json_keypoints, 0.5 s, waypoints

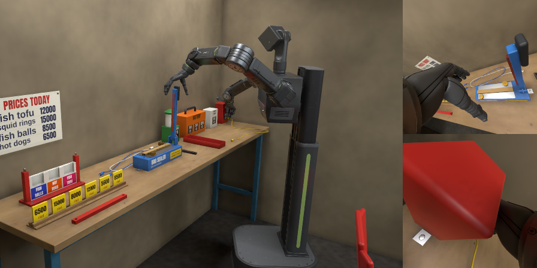R 232 -801 46, 12 9 -99, -45 -88 -13, 9, tips 11 29 104, 20 51 105, 4 50 105, -9 36 47, -18 35 43. L 559 102 354, 0 0 -100, -100 0 0, 81, tips 13 10 103, 18 -89 104, 3 -90 105, -11 -90 102, -24 -88 86. Base. Camera 451 1869 627, -1 -97 -26, -100 0 4
{"right": {"points": [217.7, -811.4, 165.0, 238.4, -788.2, 48.2, 225.3, -813.7, 44.4], "thumb": [11.1, 29.0, 104.4], "index": [19.6, 51.3, 105.0], "middle": [4.1, 49.9, 104.7], "ring": [-8.5, 35.7, 46.7], "little": [-18.2, 34.9, 43.1]}, "left": {"points": [559.8, 101.5, 473.6, 509.2, 101.6, 353.7, 609.8, 101.7, 353.4], "thumb": [12.7, 10.3, 103.3], "index": [17.7, -89.0, 104.3], "middle": [3.3, -89.5, 105.2], "ring": [-10.5, -90.1, 102.1], "little": [-23.7, -87.9, 85.7]}, "base": [0.0, 0.0, 0.000]}

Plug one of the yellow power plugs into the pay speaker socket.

{"right": {"points": [218.9, -811.5, 164.7, 242.3, -782.5, 48.8, 223.6, -819.0, 43.3], "thumb": [10.7, 21.7, 104.6], "index": [19.6, 57.5, 105.0], "middle": [4.1, 55.6, 104.9], "ring": [-8.5, 34.2, 48.7], "little": [-18.2, 34.4, 45.1]}, "left": {"points": [559.8, 101.5, 473.7, 509.2, 101.6, 353.8, 609.8, 101.7, 353.6]}}
